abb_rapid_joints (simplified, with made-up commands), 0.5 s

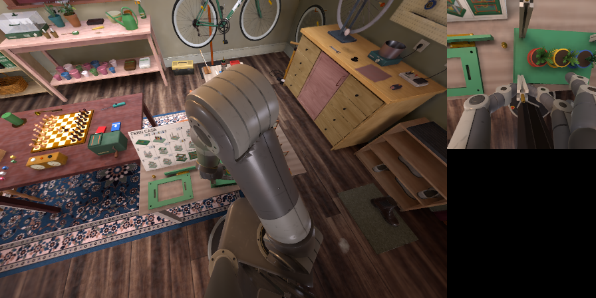R joints -67 30 -8 137 -30 8 152, 289 317 149, 18 4 -98, 40 -91 3, 12, tips 0 -18 173, 30 94 176, 0 17 175, -30 106 172. Torso joints 892. Base. Head 16 58. Camera 4 174 946, 50 15 -85, 28 -96 0
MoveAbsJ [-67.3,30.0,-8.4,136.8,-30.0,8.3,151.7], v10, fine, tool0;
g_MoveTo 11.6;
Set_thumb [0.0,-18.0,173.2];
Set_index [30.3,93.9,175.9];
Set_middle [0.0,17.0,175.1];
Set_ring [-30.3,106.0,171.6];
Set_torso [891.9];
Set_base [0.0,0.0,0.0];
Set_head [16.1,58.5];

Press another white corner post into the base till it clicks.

MoveAbsJ [-66.2,28.9,-7.4,137.0,-29.8,9.7,150.4], v10, fine, tool0;
g_MoveTo 0.0;
Set_thumb [0.0,3.0,164.5];
Set_index [30.3,94.0,175.8];
Set_middle [0.0,-17.1,158.5];
Set_ring [-30.3,108.0,170.6];
Set_head [16.0,58.5];
